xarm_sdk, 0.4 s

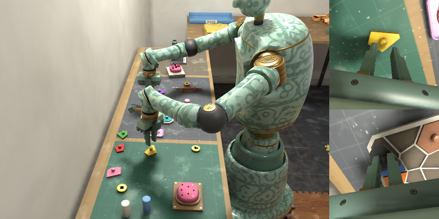R 575 -99 63, 1 -1 -100, -100 7 -1, 13. L 530 273 60, 0 0 -100, -61 -80 0, 25. Camera 401 1235 847, 6 -84 -55, -100 -7 -1
right.set_servo_cartesian([574.8, -98.6, 62.5, -179.4, -0.3, -93.8])
right.set_gripper_position(97)
left.set_servo_cartesian([530.2, 272.7, 60.3, -179.9, -0.2, -37.3])
left.set_gripper_position(191)

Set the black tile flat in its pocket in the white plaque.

right.set_servo_cartesian([575.1, -98.5, 62.8, -179.6, -0.4, -94.0])
right.set_gripper_position(0)
left.set_servo_cartesian([529.6, 273.1, 60.9, -179.8, -0.4, -37.6])
